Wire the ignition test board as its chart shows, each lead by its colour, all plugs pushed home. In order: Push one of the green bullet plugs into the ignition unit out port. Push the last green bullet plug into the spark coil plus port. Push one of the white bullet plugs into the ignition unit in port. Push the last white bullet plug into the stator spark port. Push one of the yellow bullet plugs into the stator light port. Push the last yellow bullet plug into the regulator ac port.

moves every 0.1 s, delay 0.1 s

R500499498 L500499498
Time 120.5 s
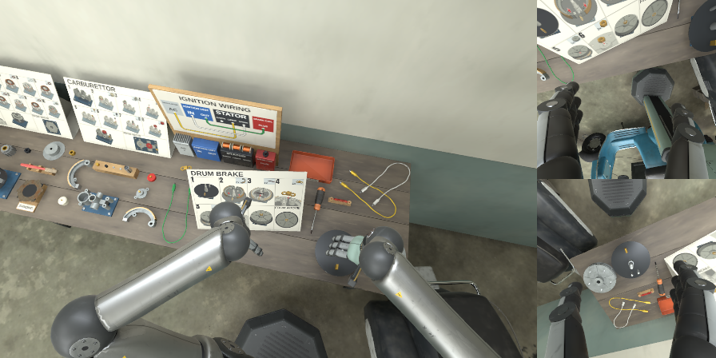C567 R560720280500600500413500550126t500425645i523574647m500574647r477574647e595648214 L473717293500600500587500451126t500576645i523426647m500426647r477426647e418641241

Li500498499r500498499
Li500490495r500490495
Li500486493r500486493
Li500480489r500480489
Li500485491r500485491
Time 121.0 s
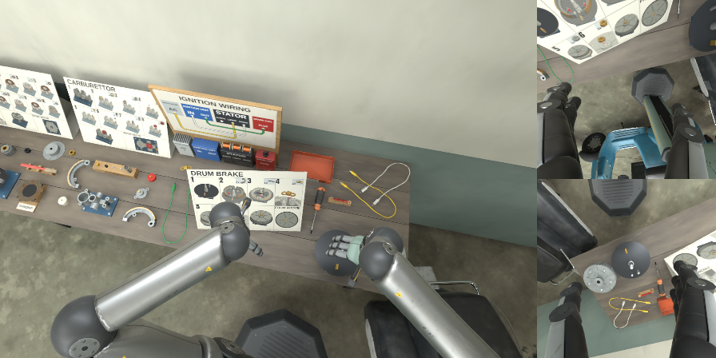C567 R560720280500600500413500550126t500425645i523574647m500574647r477574647e595648214 L473717293500600500587500451126t500576645i523415641m500426647r477415641e418641241

Li500487491r500487491
Li500491493r500491493
hold
hold
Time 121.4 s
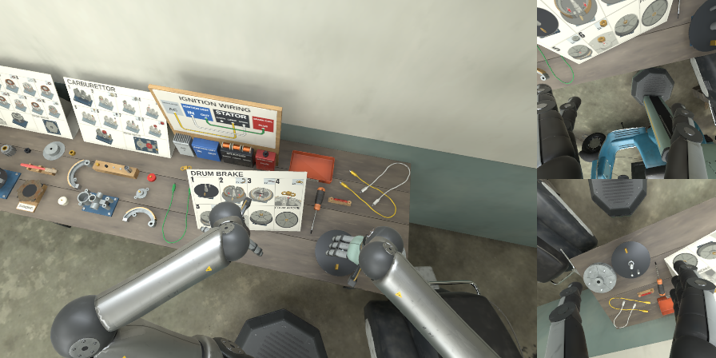C567 R560720280500600500413500550126t500425645i523574647m500574647r477574647e595648214 L473717293500600500587500451126t500576645i523398630m500426647r477398630e418641241

Ri500503499r500503499
Ri500511495r500511495
Ri500517491r500517491
Ri500519489r500519489
Ri500516489r500516489
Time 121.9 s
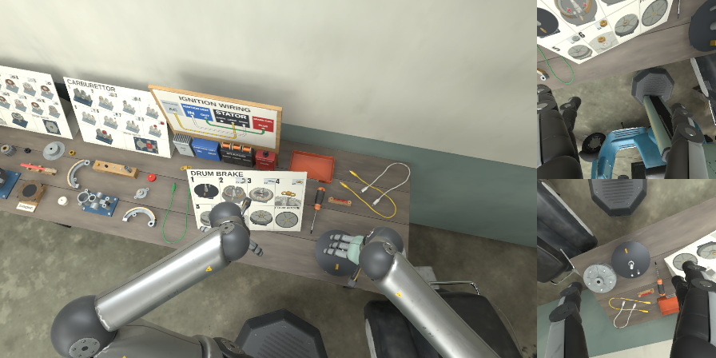C567 R560720280500600500413500550126t500425645i523586641m500574647r477586641e595648214 L473717293500600500587500451126t500576645i523398630m500426647r477398630e418641241

Ri500512491r500512491
Ri500508493r500508493
Ri500505496r500505496
hold
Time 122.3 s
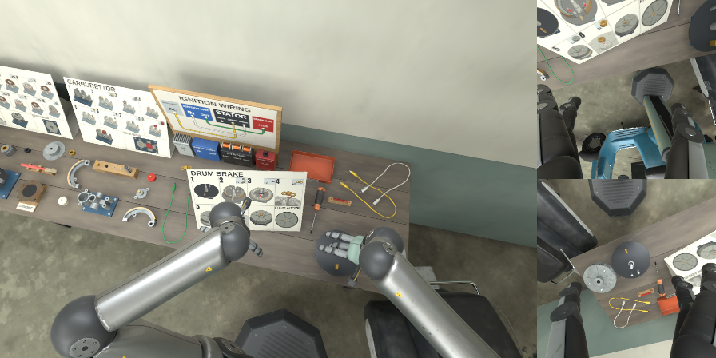C567 R560720280500600500413500550126t500424645i523600631m500574647r477600631e595648214 L473717293500600500587500451126t500576645i523398630m500426647r477398630e418641241

R501498498 L501497499
R501493498e499495501 L501493499e501493502
R501487499e500488501 L501487498e501487502
R500481499e499482501 L500481498e500481502
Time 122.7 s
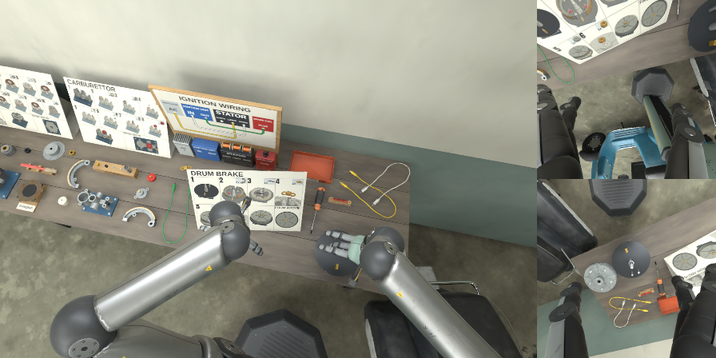C567 R560718280500600500413500550126t500424645i523603629m500574647r477603629e595647214 L474715293500600500587500451126t500576645i523398630m500426647r477398630e418640241

R500477498e498479501 L500476498e502478500
R500472498e496477500 L500472498e503476499
R500474498e497478500 L501474498e503477500
R500479498e499480501 L501478498e502479502
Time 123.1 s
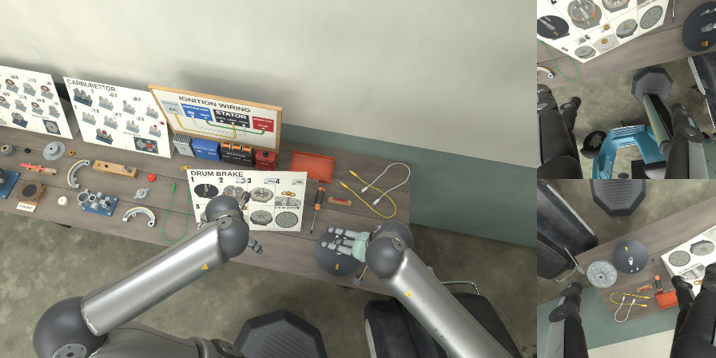C567 R560707280500600500413500550126t500424645i523603629m500574647r477603629e594638213 L473705293500600500587500451126t500576645i523398630m500426647r477398630e418631240

R501480498e499481502 L501479499e501480502
R501479499e499480501 L500478499e501479501
R500478498e499480501 L500478498e501479501
R500478498e499480501 L500478498e501479501
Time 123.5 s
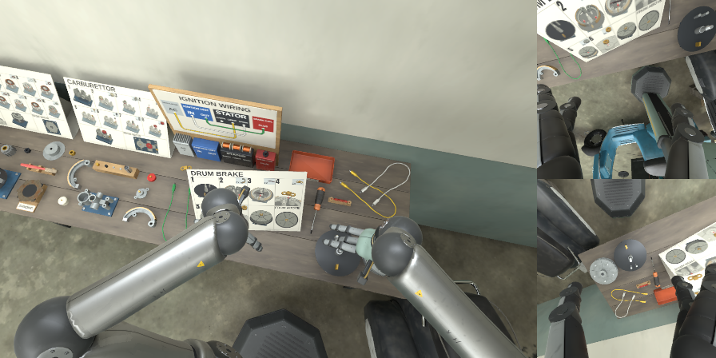C567 R560698280500600500413500550126t500424645i523603629m500574647r477603629e594629213 L473696293500600500587500451126t500576645i523398630m500426647r477398630e419622240

R500479498e499480501 L501479498e501479502
R501480498e499480501 L501479498e501479502
R501480498e499480501 L501479498e501480502
R500479498e499481501 L500479498e501480502
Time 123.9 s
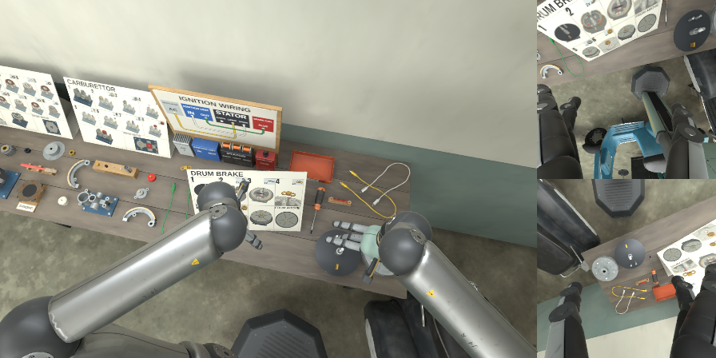C567 R560689280500600500413500550126t500424645i523603629m500574647r477603629e594619213 L473687293500600500587500451126t500576645i523398630m500426647r477398630e419612240

R500479498e499481502 L500479498e501480502
R500480498e499481502 L500480498e501480502
R501482498e500481502 L501482498e500480503
R501487498e502485503 L501487498e499484505
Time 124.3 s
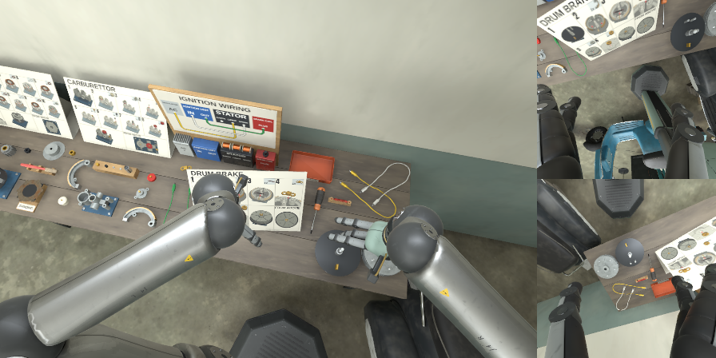C567 R560680280500600500413500550126t500424645i523603629m500574647r477603629e594610213 L473678293500600500587500451126t500576645i523398630m500426647r477398630e418603240

Re501492502 L500493499e500491504
hold
hold
R500497498
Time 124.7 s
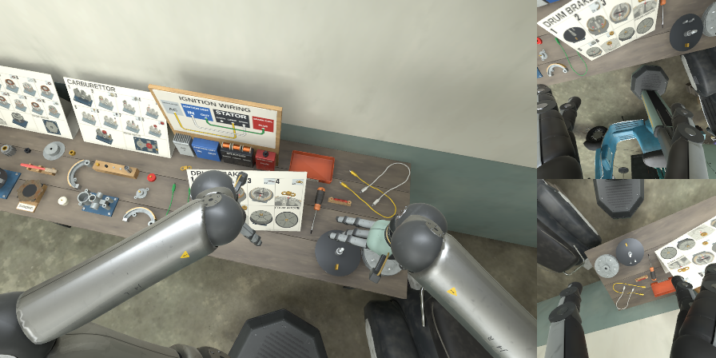C567 R560679280500600500413500550126t500424645i523603629m500574647r477603629e595606214 L473676294500600500587500451126t500576645i523398630m500426647r477398630e418599241

L501498497
hold
B501502501
B502507503
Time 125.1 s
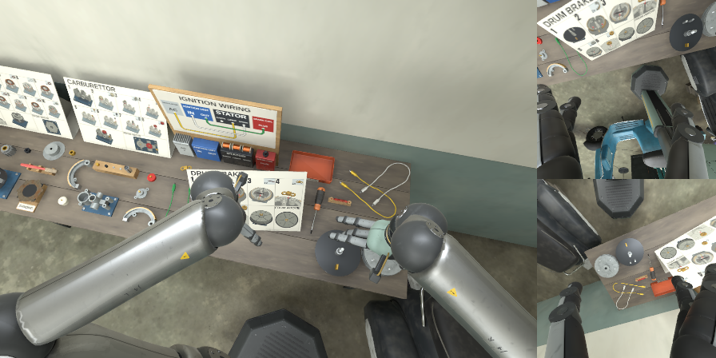C567 R560678280500600500413500550126t500424645i523603629m500574647r477603629e595606214 L473676293500600500587500451126t500576645i523398630m500426647r477398630e418599241

B503514505
B505521507
B507528510
B508534512
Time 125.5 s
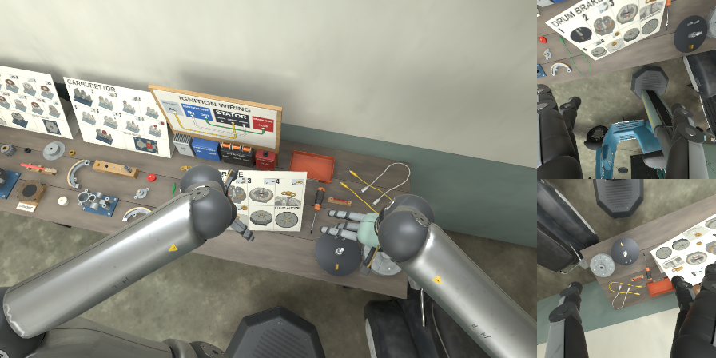C567 R554678285500600500412500548126t500424645i523603629m500574647r477603629e590606219 L467675297500600500588500452126t500576645i523398630m500426647r477398630e413599243

B509540514
B510545516
B511549517
B511553519
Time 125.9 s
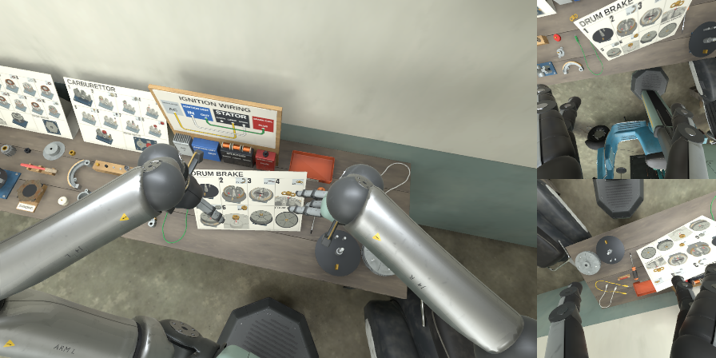C567 R534678300500600500410500544126t500424645i523603629m500574647r477603629e575606234 L447676308500600500590500456126t500576645i523398630m500426647r477398630e397599251

B512557520
B513560521
B514562522
B514563523
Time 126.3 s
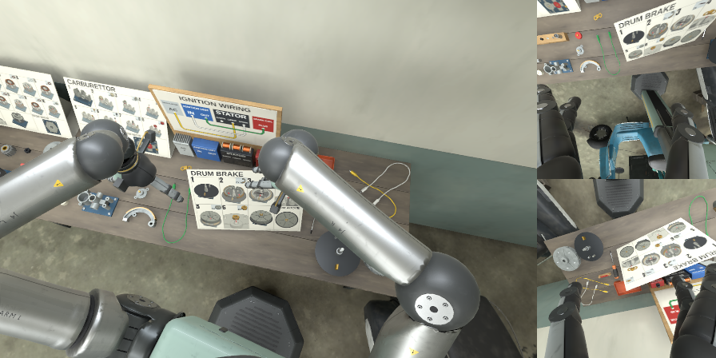C567 R510678315500600500408500539126t500424645i523603629m500574647r477603629e552606254 L423676319500600500592500461126t500576645i523398630m500426647r477398630e373599260

B514563523
B514564523
B513562522
R501499498 B513561521
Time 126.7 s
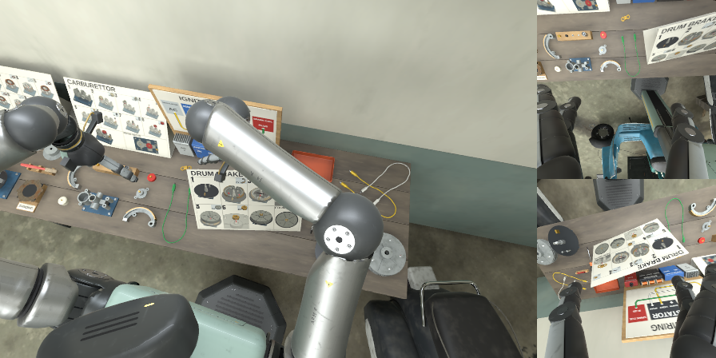C567 R475678336500600500405500532126t500424645i523603629m500574647r477603629e525606275 L387676333500600500595500468126t500576645i523398630m500426647r477398630e346599269

B513558520
B513555520
B511551519
B510547517
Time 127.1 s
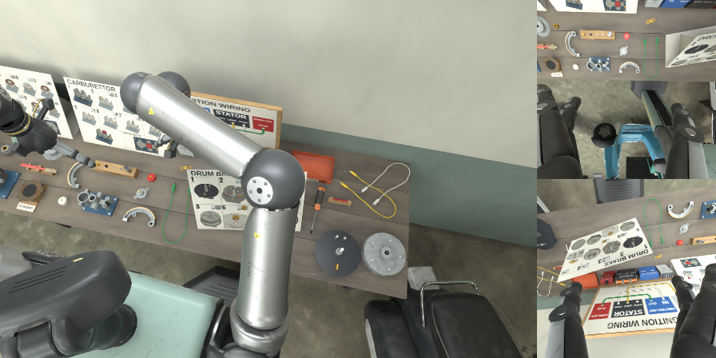C567 R445678350500600500404500526126t500424645i523603629m500574647r477603629e499606293 L358676342501600500597499474126t500576645i523398630m500426647r477398630e321599276

B509542515
B509536513
B507529510
B505523508
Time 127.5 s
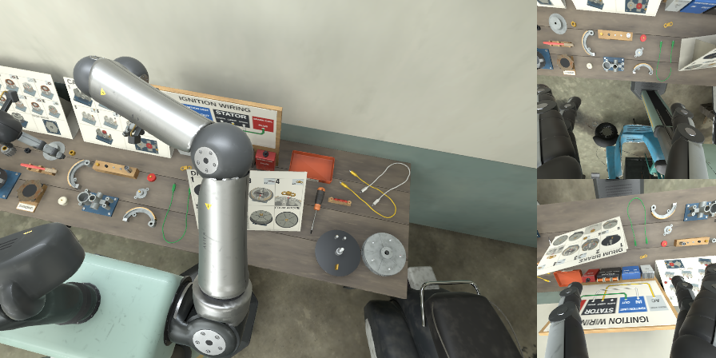C567 R424678359500600500402500522126t500424645i523603629m500574647r477603629e479606305 L337676347501600500598499479126t500576645i523398630m500426647r477398630e302599280

B504517506
B503510504
hold
hold
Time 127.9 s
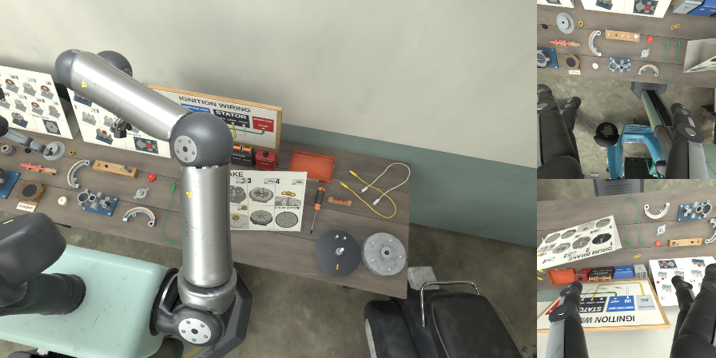C567 R416678362500600500402500521126t500424645i523603629m500574647r477603629e471606310 L330676348501600500598499480126t500576645i523398630m500426647r477398630e294599281

R504500498500499500500
R510507498501493502500t500504500m500496500e510500499
R516515498501485504500t500507500m500493500e526499495
R528524496501476506500t500510500m500491500e539499491
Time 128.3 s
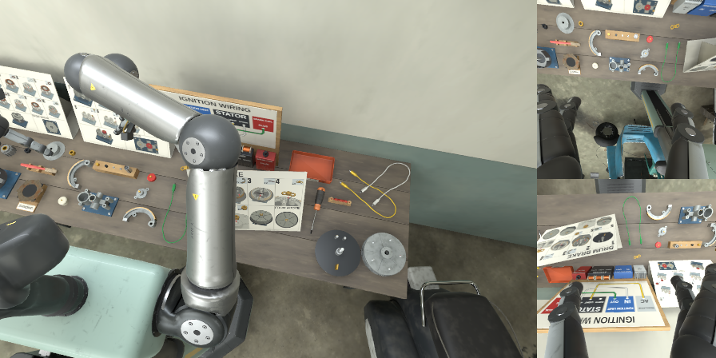C567 R419680362498600500401498513126t500427645i523603629m500571647r477603629e473606309 L330676348500600500598500480126t500576645i523398630m500426647r477398630e294599281

R538531495501469508500t500510500m500490500e549505491
R543534494500466509500t500509500m500490500e551517497
R544534495499465509500t500508499m500489499
R542534496497465508500t500506499m500489499
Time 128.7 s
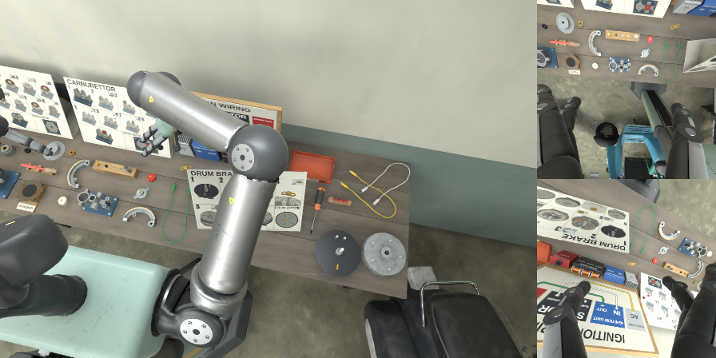C567 R435694360487599497406487467102t500438646i523603629m500558647r477603629e493609306 L330676348500600500598500480126t500576645i523398630m500426647r477398630e293599281

R540534496496466507500t500506500m500489500
R540535495496466507500t500507500m500490498
R540533496495466507500t500508500m500489494
R541533496494466505500t500509499m500489489e499519515
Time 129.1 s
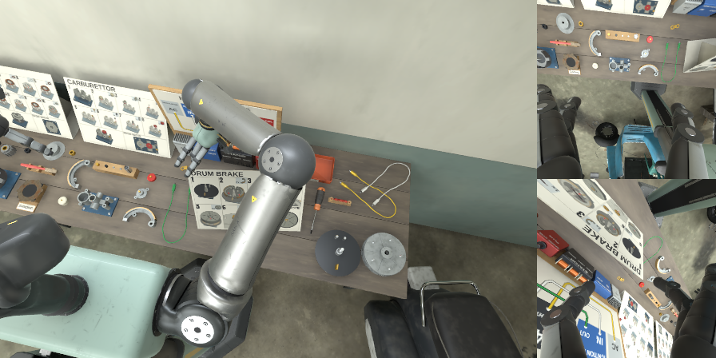C567 R453709359481597483437475427082t500445645i523603629m500545645r477603629e504616306 L330676348500600500598500480126t500576645i523398630m500426647r477398630e293599281

R541533496494466504500t500509499m500489487e494524521
R538532496493468503500t500509495m500490490e486519521
R534529497494471502500t500509493m500490495e481517521
R526521497495478501500t500509490m500497498e482513517
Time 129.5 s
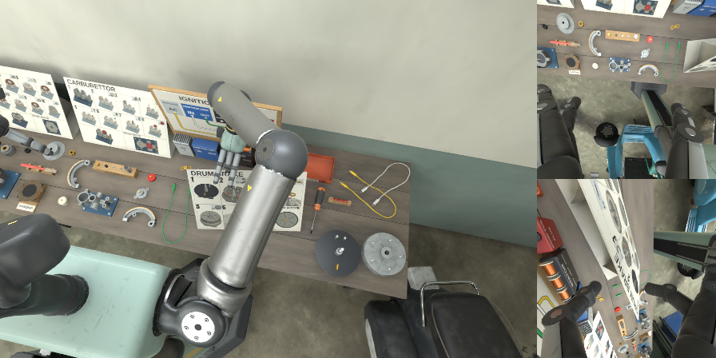C567 R470724357488593465480463409057t500456643i523603629m500530632r477603629e502624313 L331676348500600500598500480126t500576645i523398630m500426647r477398630e293599281

R516513496497485500500t500509487m500497499
R508506497499492500500t500509491m500497500
Rt500508494
Rt500507498
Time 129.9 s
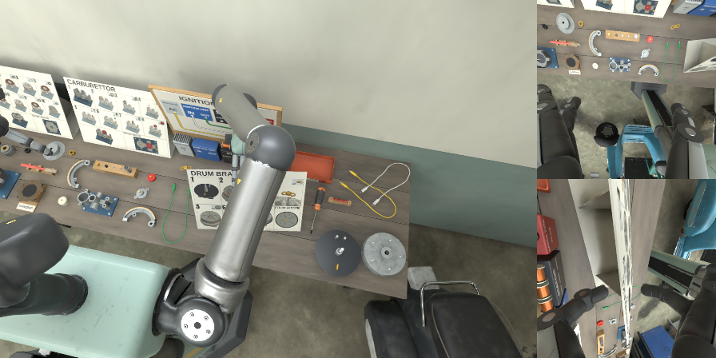C567 R476729356494591459499459409040t500468630i523603629m500526631r477603629e497628318 L330676348500600500598500480126t500576645i523398630m500426647r477398630e293599281

Rt500497504i500499501m500497499r500499501
Rt500503501i500500501m500499500r500500501
hold
Rm500501500
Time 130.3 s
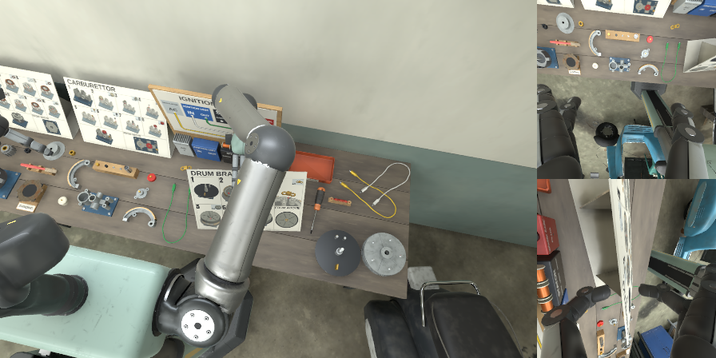C567 R476729356494591459498459409035t500471630i523603629m500523630r477603629e497628318 L330676348500600500598500480126t500576645i523398630m500426647r477398630e293599281

hold
Ri500501499r500501499
hold
Rt500501500
R501499498
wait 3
R500506496
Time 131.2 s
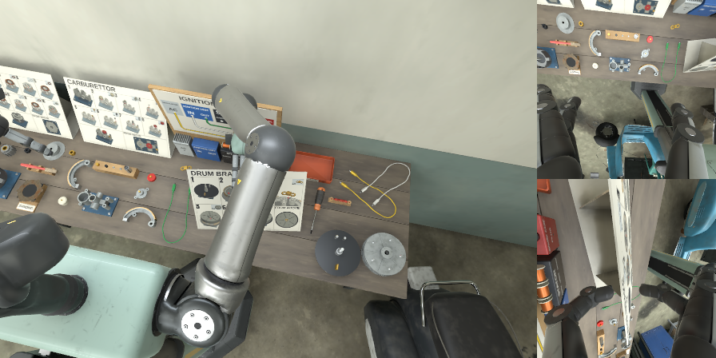C567 R476729356494591460498459409032t500474629i523601630m500524630r477601630e497628318 L330676348500600500598500480126t500576645i523398630m500426647r477398630e293599281

R500513494
R500518492
R499520491
R499518492e508517503
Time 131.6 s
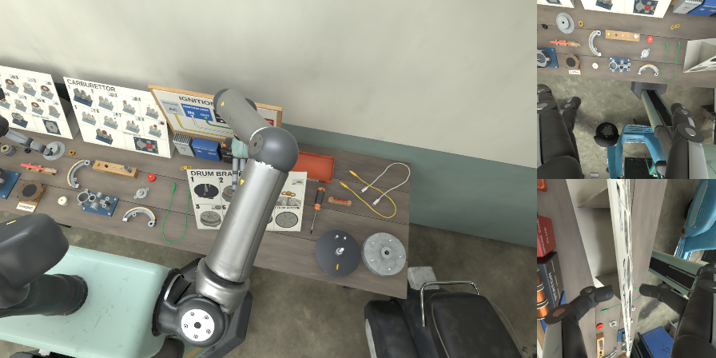C567 R476734355494591459498459409032t500474629i523601630m500524630r477601630e499630318 L330676348500600500598500480126t500576645i523398630m500426647r477398630e293599281

R500512494e507515503
Re503508502
R500501498
hold
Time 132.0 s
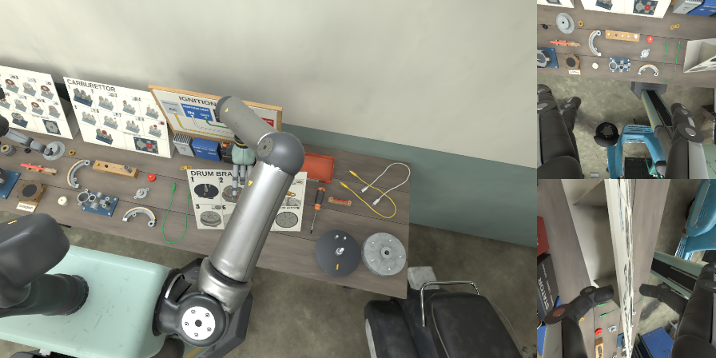C567 R476740353494591459498459409032t500474629i523601630m500524630r477601630e503635319 L330676348500600500598500480126t500576645i523398630m500426647r477398630e293599281

hold
Rt500501500m500498500
Rt500505500m500495500
R501500498
Rm500495500
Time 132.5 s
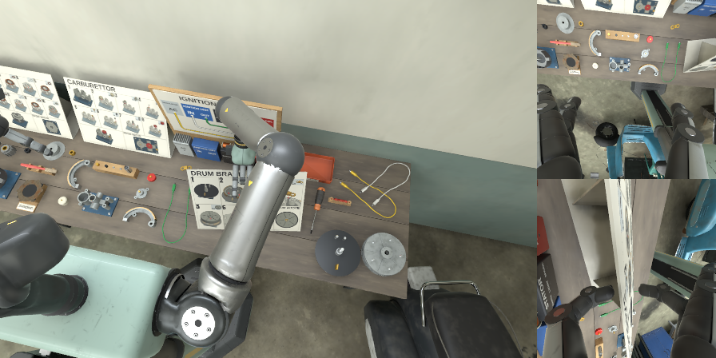C567 R476740353494591459498459409029t500475629i523601630m500522630r477601630e503635319 L330676348500600500598500480126t500576645i523398630m500426647r477398630e293599281

Rt500503499m500495500
Rt500503499m500495500
Rm500495500
Rt500503500m500495500
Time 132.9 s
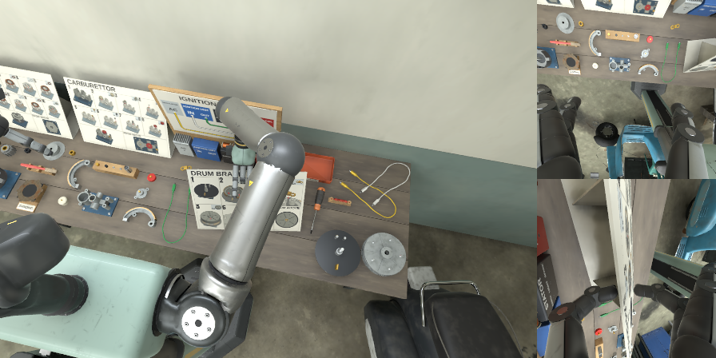C567 R476740352494591459498459409019t500479629i523601630m500516630r477601630e503636319 L330676348500600500598500480126t500576645i523398630m500426647r477398630e293599281

Rt500504500m500495500
Rt500504500m500495500
Rt500504500m500495500
Rt500504500m500495500
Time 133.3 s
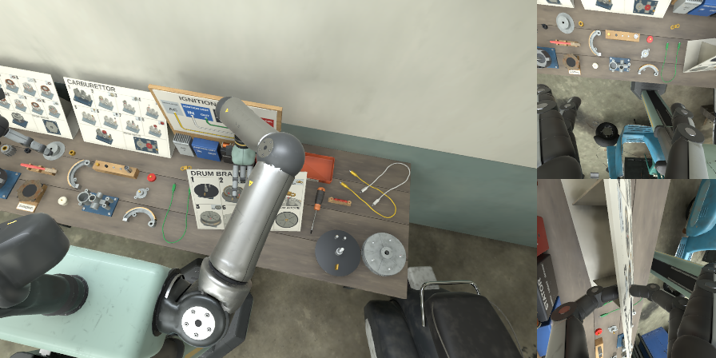C567 R476740352494591459498459409010t500483629i523601630m500511630r477601630e503636319 L330676348500600500598500480126t500576645i523398630m500426647r477398630e293599281

Rt500504500m500495500
Rt500500499m500499500
Rt500502498i500500499m500496497r500500499
Rt500506496i500498502m500490493r500498502
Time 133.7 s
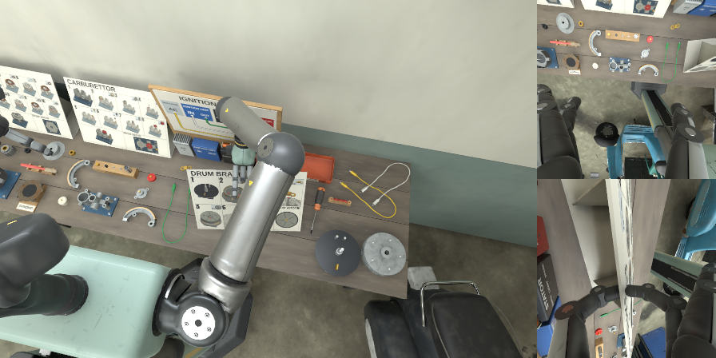C567 R476740353494591459498459409002t500486629i523601630m500506631r477601630e503636319 L330676348500600500598500480126t500576645i523398630m500426647r477398630e293599281

R500500498t500511493i500495504m500485488r500495504
R500501498t500511493i500494505r500494505
Rt500512493i500493505m500484490r500493505
R501501498i500493505r500493505
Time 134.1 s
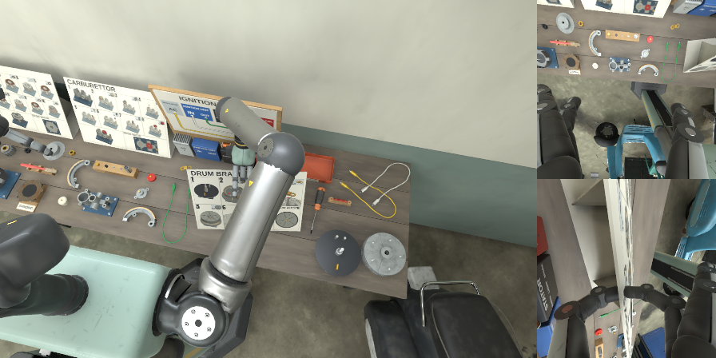C567 R476740352494591459498459409000t500487628i523596635m500504628r477596635e503636319 L330676348500600500598500480126t500576645i523398630m500426647r477398630e293599281

R500502498
Ri500495503r500495503
R501503497
Ri500496502r500496502
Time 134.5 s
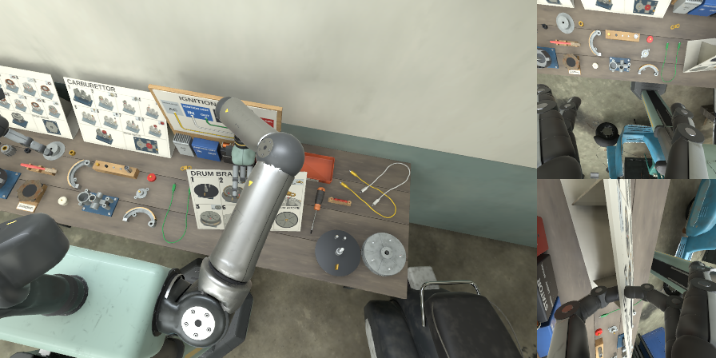C567 R476740352494591459498459409000t500487628i523590639m500504628r477590639e503636319 L330676348500600500598500480126t500576645i523398630m500426647r477398630e293599281

R500504497i500496502r500496502
Ri500496502r500496502
Ri500496502r500496502
Ri500496502r500496502
hold
R501503496i500497501r500497501
R500502492
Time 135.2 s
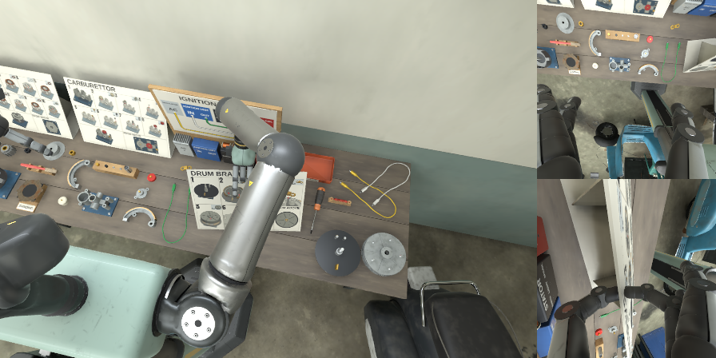C567 R476740352494591459498459409000t500487628i523581644m500504628r477581644e503636319 L330676348500600500598500480126t500576645i523398630m500426647r477398630e293599281

R500500486
R501500479
R501501474
R501501473
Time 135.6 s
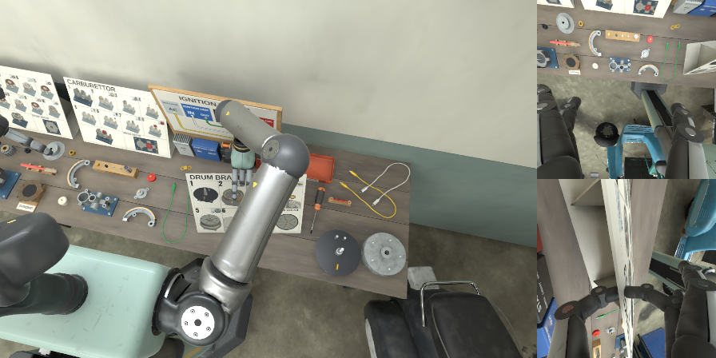C567 R475740348494591459498459409000t500487628i523578645m500504628r477578645e506635317 L330676349500600500598500480126t500576645i523398630m500426647r477398630e293599281

R501501473
R500501474
R500501474
R500501475
